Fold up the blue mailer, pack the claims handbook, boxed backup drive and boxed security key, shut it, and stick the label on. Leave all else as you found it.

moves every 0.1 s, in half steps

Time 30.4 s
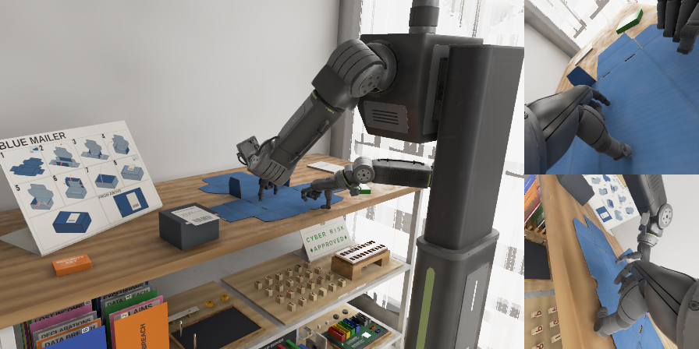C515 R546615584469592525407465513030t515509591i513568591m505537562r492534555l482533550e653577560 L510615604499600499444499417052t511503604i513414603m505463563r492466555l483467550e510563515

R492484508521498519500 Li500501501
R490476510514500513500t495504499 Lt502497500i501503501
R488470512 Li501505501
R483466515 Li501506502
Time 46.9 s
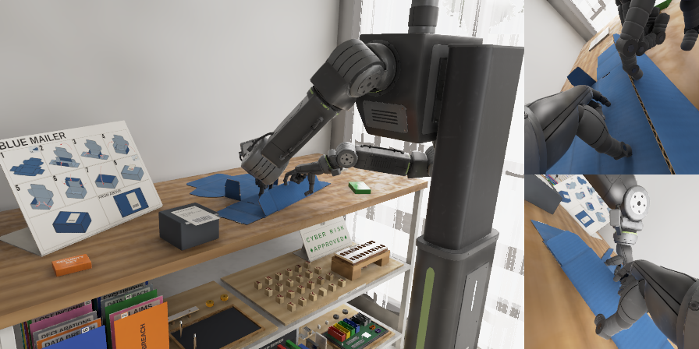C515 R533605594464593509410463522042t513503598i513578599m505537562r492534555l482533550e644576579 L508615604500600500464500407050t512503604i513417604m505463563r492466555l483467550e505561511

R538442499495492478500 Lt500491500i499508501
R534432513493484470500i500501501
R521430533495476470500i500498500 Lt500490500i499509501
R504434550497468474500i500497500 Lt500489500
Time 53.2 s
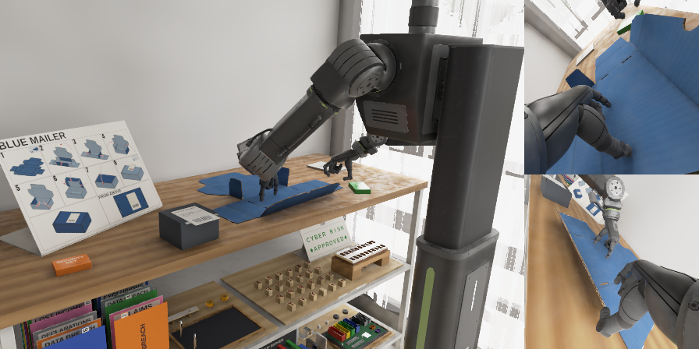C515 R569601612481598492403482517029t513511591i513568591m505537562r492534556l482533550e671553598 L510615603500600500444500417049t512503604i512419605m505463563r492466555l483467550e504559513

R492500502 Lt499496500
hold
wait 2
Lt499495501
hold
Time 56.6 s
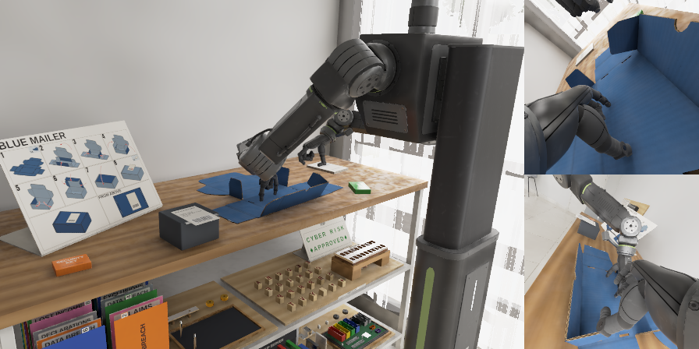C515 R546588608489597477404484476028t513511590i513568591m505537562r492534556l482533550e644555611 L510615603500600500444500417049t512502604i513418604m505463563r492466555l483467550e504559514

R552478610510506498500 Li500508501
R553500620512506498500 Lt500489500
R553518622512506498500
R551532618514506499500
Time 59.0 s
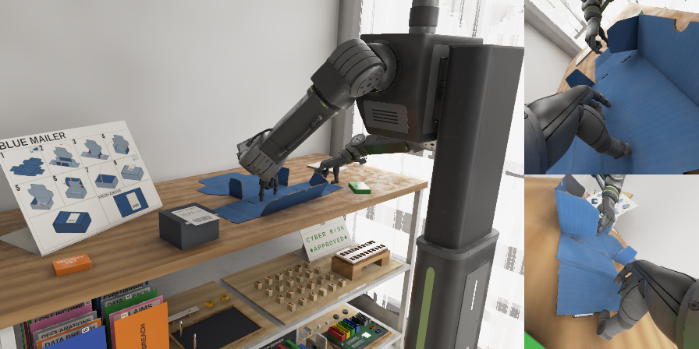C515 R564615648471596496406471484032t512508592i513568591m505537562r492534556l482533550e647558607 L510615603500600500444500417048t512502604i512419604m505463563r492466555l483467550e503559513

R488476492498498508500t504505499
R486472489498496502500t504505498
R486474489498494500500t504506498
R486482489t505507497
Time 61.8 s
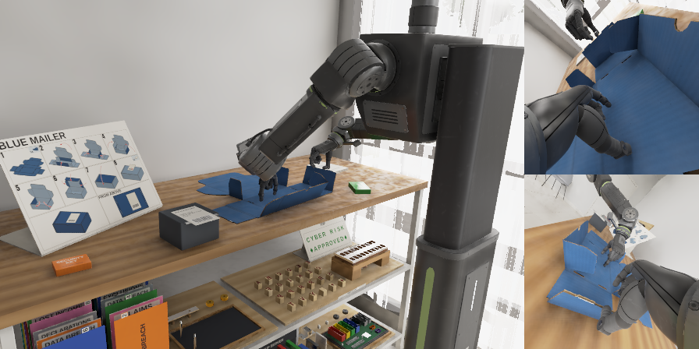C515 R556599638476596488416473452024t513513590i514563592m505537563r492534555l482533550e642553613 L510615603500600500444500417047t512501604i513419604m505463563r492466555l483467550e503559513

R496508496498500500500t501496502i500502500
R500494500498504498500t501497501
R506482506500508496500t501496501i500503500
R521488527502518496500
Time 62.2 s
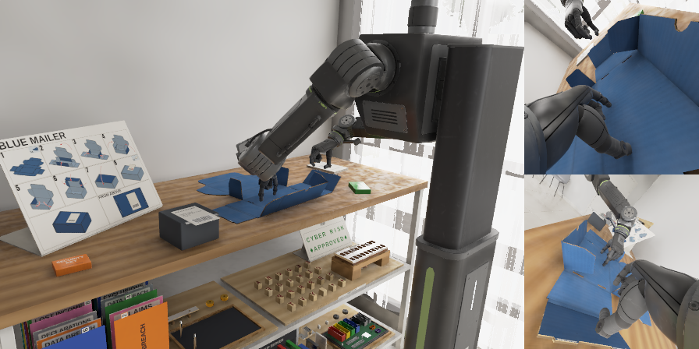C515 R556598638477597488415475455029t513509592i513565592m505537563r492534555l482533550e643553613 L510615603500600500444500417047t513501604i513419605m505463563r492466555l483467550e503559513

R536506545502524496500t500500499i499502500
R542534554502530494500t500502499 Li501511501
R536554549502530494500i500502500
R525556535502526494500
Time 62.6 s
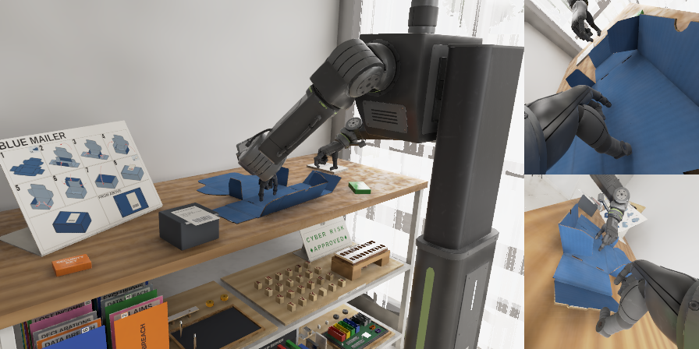C515 R563603647479598493407478470029t513511591i513567592m505537563r492534555l482533550e647552612 L510615603500600500444500417047t513501604i513419605m505463563r492466555l483467550e503559513

R515548523502518496500i500501500
R506530510502512498500
hold
Li501511501
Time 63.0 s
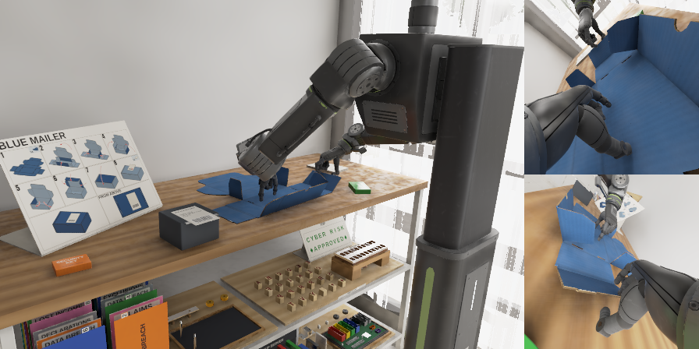C515 R565608649479598495405479476029t513511591i513568592m505537563r492534555l482533550e647554611 L510615603500600500444500417047t513501604i513419605m505463563r492466555l483467550e503559513

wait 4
R500502500
hold
hold
Li501511501
hold
hold
R488510490498500500500
R477516477496500504500
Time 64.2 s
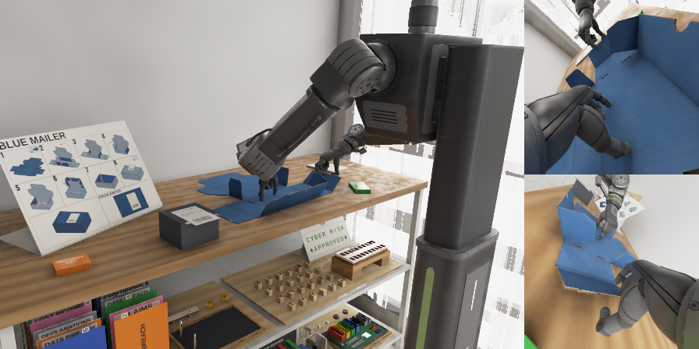C515 R564609648479598495405479476029t513511591i513568592m505537563r492534555l482533550e648554611 L510615603500600500444500417047t512501604i513419605m505463563r492466555l483467550e503559513

R471508469496496508500
R471492469496490512500
R475474471498480510500
R479468473498474508500t500503500i500497500
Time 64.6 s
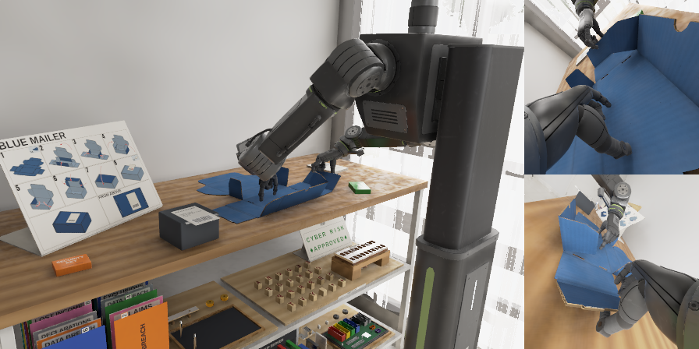C515 R560607643474596492409473470029t513511591i513568592m505537563r492534555l482533550e646556609 L510615603500600500444500417047t512501604i513419605m505463563r492466555l483467550e503559513

R483474479498474502500
R489488484500478498500t500506499i501494499m500500498r500500498l500500498
R490496488500482496500t500509499i501492498m500500497
R492500488502484496500i501493498r500500497l501500498
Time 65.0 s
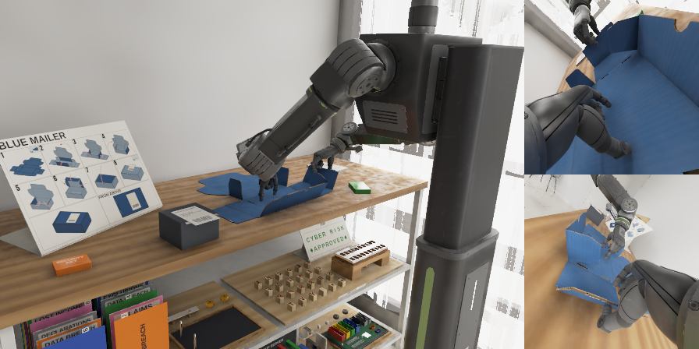C515 R558605640476596488413473458019t513517590i514560590m505537560r492534554l482533548e643555611 L510615603500600500444500417047t512501604i513419605m505463563r492466555l483467550e503559513

R492500490502486494500t501508499i501494498m500500497l501501498
R492502490502486494500t501504499i500499499m500500497r500500498
R496502492502488496500t501503499i500499499r500500498l500500498
R498502496500490498500t501500500i500501501m500500497r500500498l500500498
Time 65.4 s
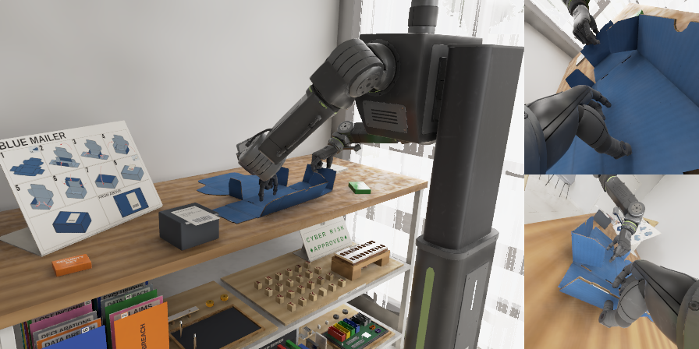C515 R557605638479597488416476451013t513521589i515557589m505537557r492534551l482534546e640554612 L510615603500600500444500417047t513501604i513419605m505463563r492466555l483467550e503559513

R500502498500492500500t501502500i500499500r500500498 Li501511502
R500504498500492500500t501500500i500501500m500500498r500500498l500500498
R502504498500492500500t500502500i500499500m500500498r500500498l500500498
R502504498500492498500t500499500i500501500m500500498r500501498
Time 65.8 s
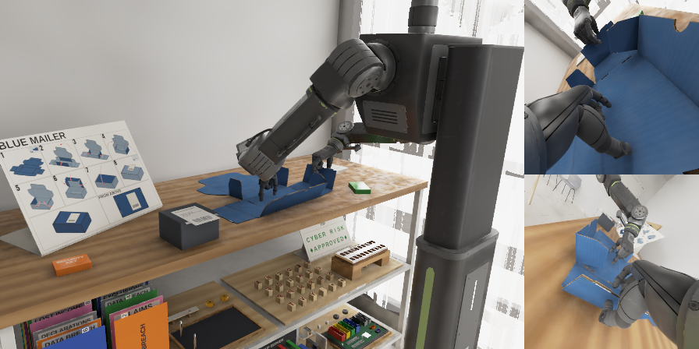C515 R558605638480597487419476447013t513522589i515557589m505537555r492534549l482534544e639554612 L510615603500600500444500417047t512501604i513419605m505463563r492466555l483467550e503559513

R502504500500492498500t500501500i500499500m500500498l500501499
R502504500502492498500t501500500i500501500m500501498r500501499l500501499 Li501510501
R502504502502492498500t501502500i500499500e496490510
R502504502502494498500i500499500r499501499l500501499
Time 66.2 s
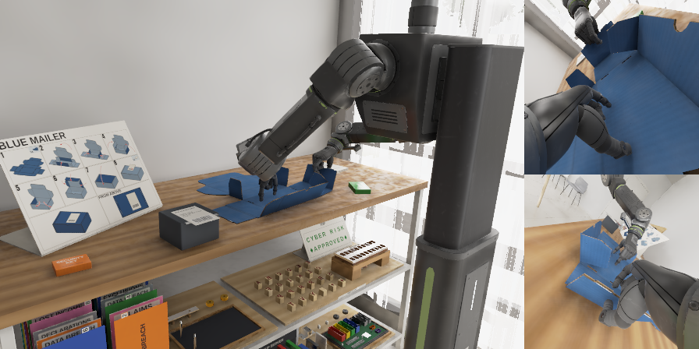C515 R558606638481597487421477443013t514522589i515557589m505538552r492535548l482535543e638554613 L510615603500600500444500417047t512501604i513419605m505463563r492466555l483467550e503559513

R502502502500496498500t501506498i501492498
Rt501511497i501490498
Rt501511497i501491498r500501500 Li501510500
R498496500502500498500t502511497i501494499r500501500
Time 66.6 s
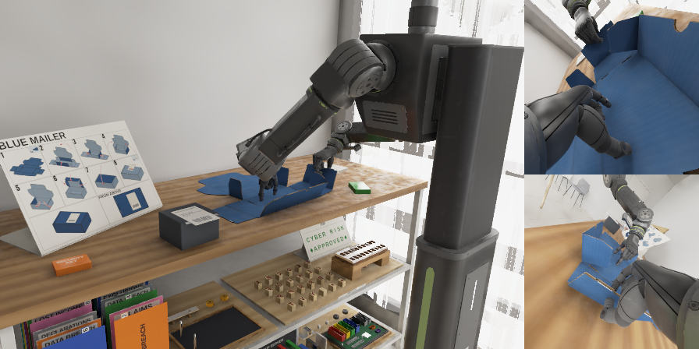C515 R559606638482597486422478442004t514526589i516547587m505538552r491536547l482536542e638553614 L510615603500600500444500417047t512501604i513419605m505463563r492466555l483467550e503559513

R490476494506500492500t502511497i501496500e511480514
R483452483511500486500t502511496i500496500e513468523
R471436473515500481500t502511495i500497500m500499500
R461434464517500477500
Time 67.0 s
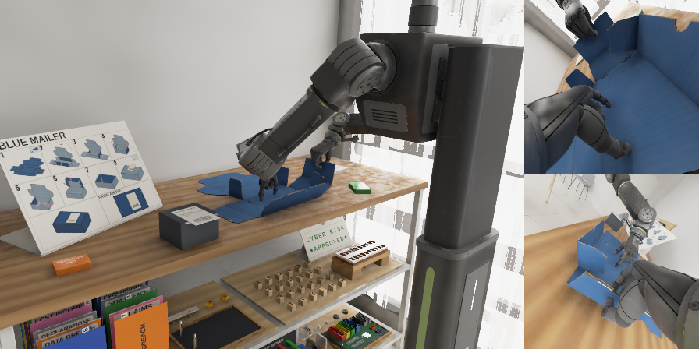C515 R557598636491599493421489440002t514527590i517543587m505539553r491536547l482536542e640548617 L510615603500600500444500417048t512502604i513419604m505463563r492466555l483467550e503559513

R454442456519500473500 Li501510502
R448450452519502471500e461460528
R442460448521502471500e449450532
R440472444521502473500e435446531
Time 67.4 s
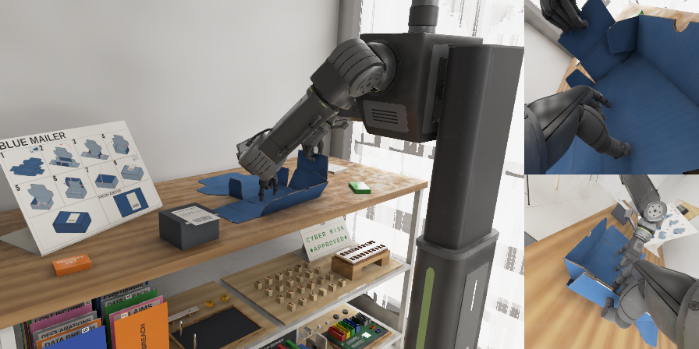C515 R549590628508599506420510440002t514527590i517543587m505539553r491536547l482536542e634542622 L510615603500600500444500417047t512501604i512419605m505463563r492466555l483467550e504559513

R440486444519500473500e425454521
R440498446517500475500t502512494e417460513
R442510446517500477500e414466505
R446514452515502479500t501504500i499506504m500497510r500497510l501497508e418472497
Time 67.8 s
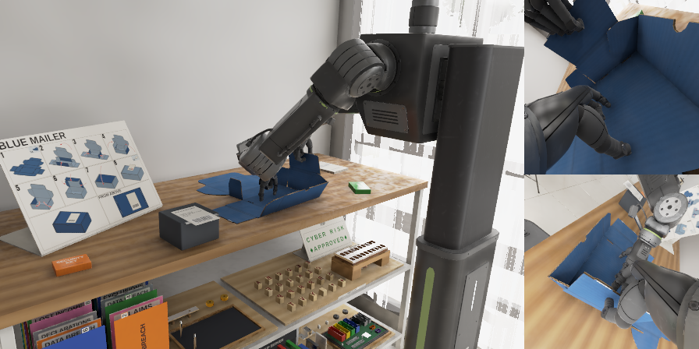C515 R540588619523596518424529442003t513526590i517543587m505540553r491537546l482535542e621534625 L510615603500600500444500417047t512501604i512419605m505463563r492466555l483467550e504559513

Rt502505500r500497511e448482496
R486508493500504496500t502503500i499508504m500496509r500498511
R502500510494506506500t502506497m499499507r500500506l500500502
R507494514492506508500t502507495r500500504
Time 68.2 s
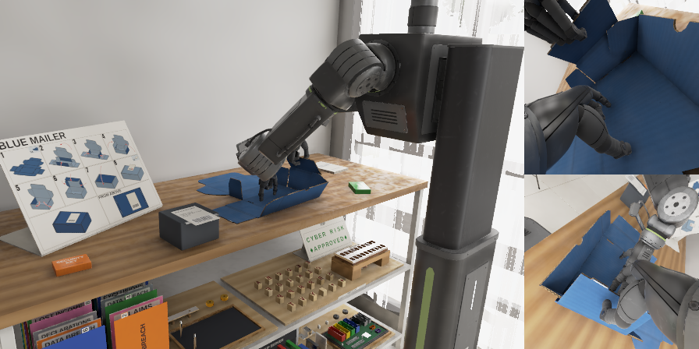C515 R538589617526595519423532444008t514523593i515551592m505537565r492534558l482533550e615532625 L510615603500600500444500417047t512501604i513419605m505463563r492466555l483467550e503559513

R509492514492506508500t502505495i499504500
R509488514492506510500t501505496i499502500m500499502r500500499
R511474518489512516500t501499499i499506500m500498500
R513456525485518523500t500500499i499503500
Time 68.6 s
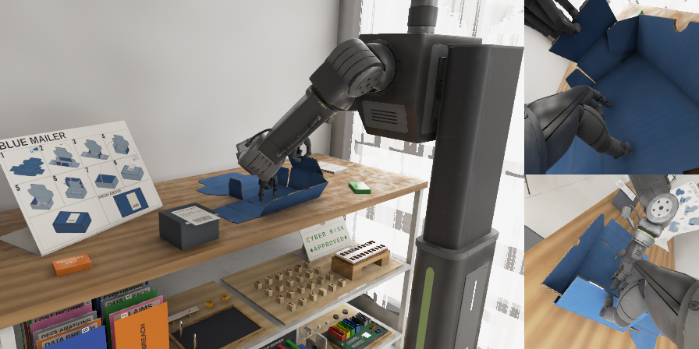C515 R539586619519597513419523447007t515526590i515555592m505536567r492534558l482533550e620532626 L510615603500600500444500417047t513501604i513419605m505463563r492466555l483467550e503559513

R515448525483522525500t499493500i499507499m500500498r500500498
R513450523485520525500t499492501m500500497
R509468516489514516500
Ri500501500r500500499
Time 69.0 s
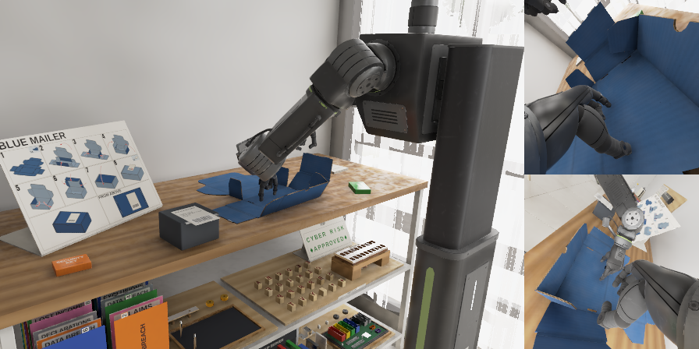C515 R541578622507600504411508455018t514518590i514561591m505536564r492534556l482533550e630531627 L510615603500600500444500417047t512501604i513419605m505463563r492466555l483467550e503559513

R500498504498502502500t499499500m500501498
hold
R498500500
L502522496t500494498i501508497
L502500496t500494494i500507494
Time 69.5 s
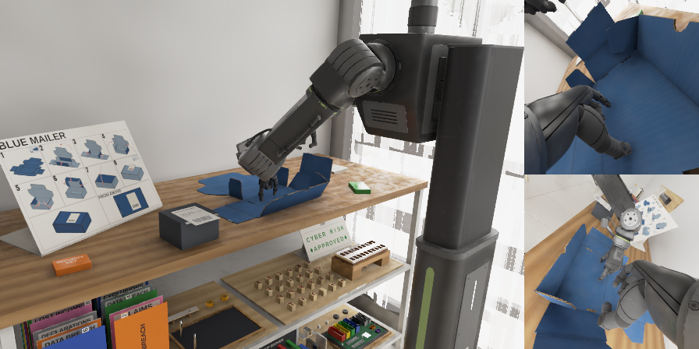C515 R541578623507600503411507455018t514518590i514561591m505537563r492534556l482533550e631531627 L510615603500600500444500417046t512501603i513421603m505463563r492466555l483467550e503559513

R498502500t500498500i500502500 L502470494502498498500t500490487i500508491
R492508496 L502430490506486496500t501492489i500503494
R488514488500500502500t500497500i500503500 L505396476508472494500t500498494i500502494
R483526479500498502500t500497500i500503500 L508392450508462492500t500500499i500501498
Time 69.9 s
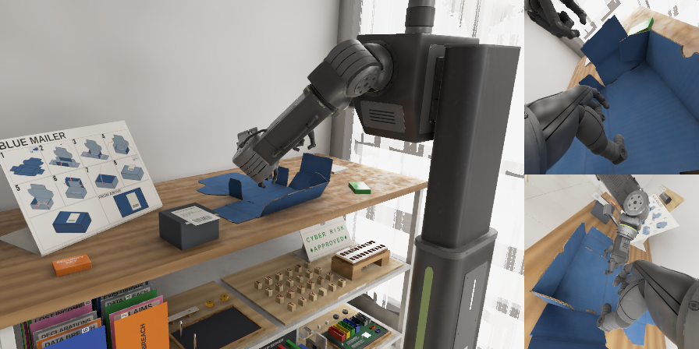C515 R540580622506600503411507455022t514515590i514563591m505537563r492534556l482533550e631531627 L510603601502600502453503412034t513492592i513428595m505463563r492466555l483467550e500559508

R475538477 L511402426510458490500t500495501i500507498m500500499r500500499l500500499
R471548479498498504500t499496500i499504500 L512428404508456490500t500499499i500502497m501500500r500500501l500499500
R471554481498498504500t499497500 L512454388508456490500t500496499i500504499m500500499r500500499
R475556483498498504500t499494502i499506502 L515482378508456490500t500491498i501509498m500500498r500500498l500500499
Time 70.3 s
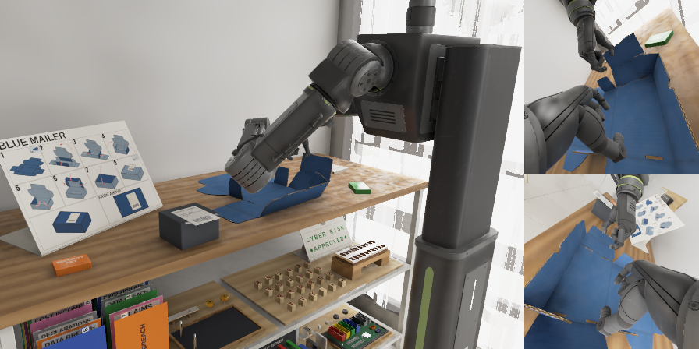C515 R535588619505600501412505454028t513512590i513567591m505537563r492534556l482533550e626535625 L511591585505599509478510403028t513489592i513432592m505463562r492466555l482467550e497559488

R479556483500498504500t500497500i500502500 L515502372508456490500t500500499i500501500m499500500r500499500l500501500
R481556485500498504500t501494504i500506504e477522485 L515520372508456490500i500498499m500500501r500500501
R484558487500498504500t500496503i500503503 L513536380508458490500t500504499i499495499l500500501
R486558489500498504500t500494506i500506507 L502558408508462492500i500498499
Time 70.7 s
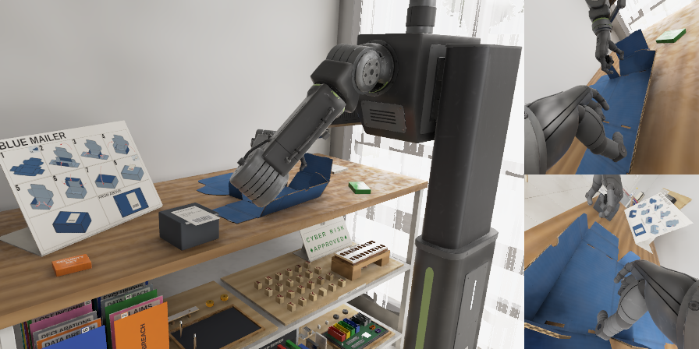C515 R531598617503600501412503452037t513506594i513573595m505537563r492534556l482533550e622540622 L513595564508598516504516401028t513488591i513433591m505463562r492466555l482468550e502558462

R490560492500498504500t500498502i500501502 L490576442506468494500t500501500
R492562494500498504500t500495506i500506507 L479582481504480496500
R494560496498498504500t500498503i500502502 L474582509
R498556498t500494507i500503506 L471572523500496500500
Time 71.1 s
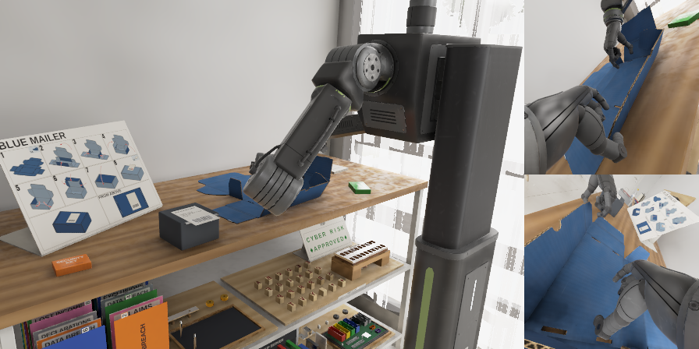C515 R529608616501600500413501451044t513501600i513578601m505537563r492534556l482533550e619545619 L509609561508598520516518403029t513489591i513433591m505463562r492466556l482467550e509559455

R500548498500498504500i500502503 L475560525
R502538498t500497503 L483536515
R502530498
R502526498500500500500
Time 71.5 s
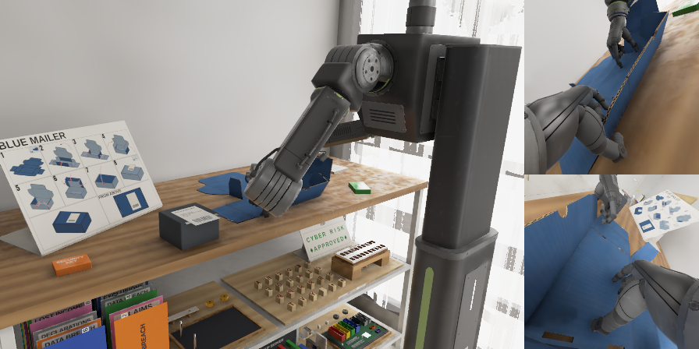C515 R529614615500600500413500450049t513497604i513580604m505537563r492534556l482533550e617548616 L507615564508598519516518403029t513489591i513433591m505463562r492466556l482467550e509562459

R504526500 L500498504500502502500
R504528500 L487490522500512500500
Rt500502501 L476480545500524498500
L474470561500532496500
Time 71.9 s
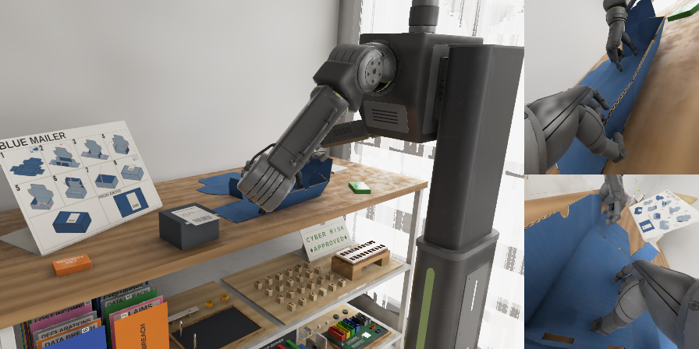C515 R529614615499600500413500451050t512496604i512580604m505537563r492534556l482533550e616549615 L505613567510598519508518402029t513489591i513433591m505463562r492466556l482467550e505560463

Ri501501501 L483468569498536494500
Rt500503501 L501470574498536492500
Rt500504501 L515474575498536492500
Ri501503500 L531480571498534490500
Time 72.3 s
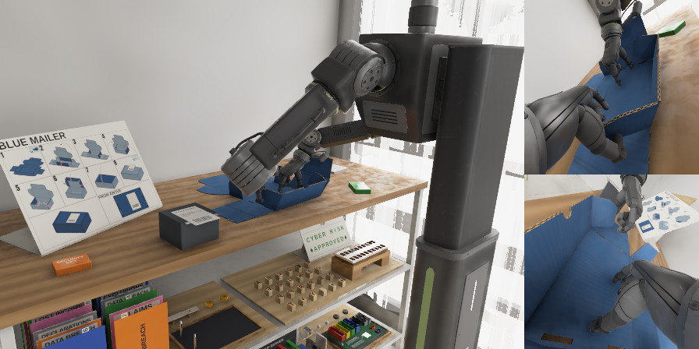C515 R529614615499600500413499451049t513496604i513580605m505537563r492534556l482533550e616549615 L505608579518597515487518402029t512490591i513433591m505463562r492466556l482467550e496556476

Rt499504500 L542488564498532490500t501499499
Rt499505500 L554498554498530490500
L562506544498526490500
Ri500503499 L565514531498520494500
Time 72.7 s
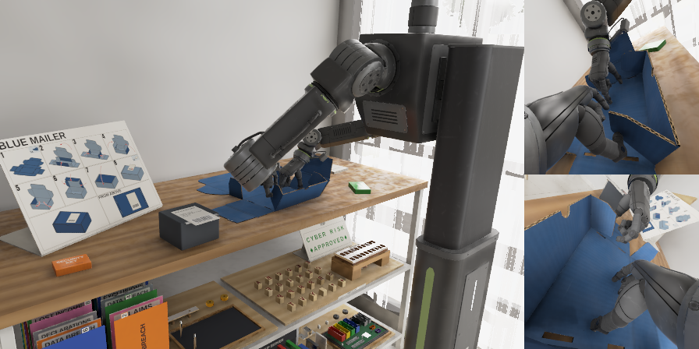C515 R529614616499600500413499451049t513497604i513581605m505537563r492534556l482533550e616549615 L515607588526596511471518406028t513489590i513433591m505463562r492466556l482467550e496558489

L563518518498514496500
L554522506
L544520500
L528516499
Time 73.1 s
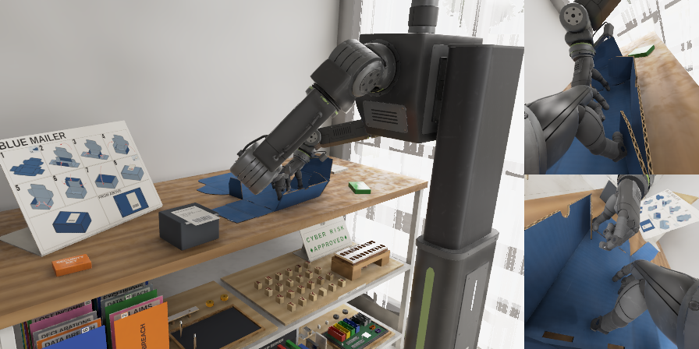C515 R529614616500600500413500451049t513497604i513581604m505537563r492534556l482533550e616548615 L525611589527596509467518407028t513488590i513433591m505463562r492466556l482467550e499561492

Rt498505500 L512502498
Ri500501500 L498466490500496500500t500501500
L491436480500494500500
L491440480
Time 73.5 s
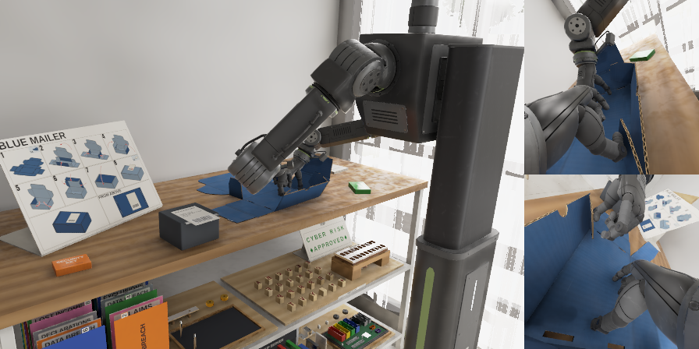C515 R529614616500600500413500451049t513498604i513582604m505537563r492534556l482533550e616548616 L525604587526596510469518407028t513489590i513433591m505463562r492466556l482467550e498560489

hold
hold
Ri500500501
hold
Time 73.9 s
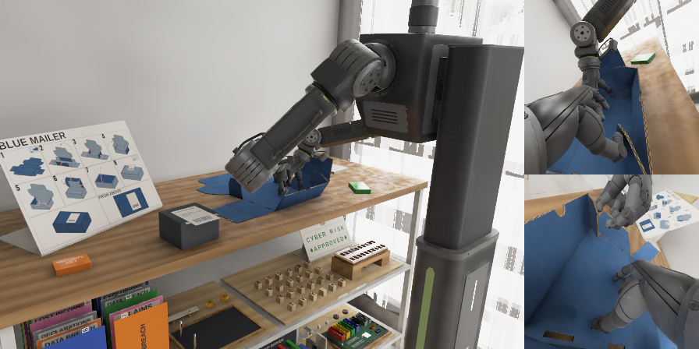C515 R529614616500600500413500451049t513498604i513582605m505537563r492534556l482533550e616548616 L525602586527596510470518406029t513489590i513433591m505463562r492466556l482467550e497559487

hold
hold
L496502504
Rt498504500 L494502504
L492502504
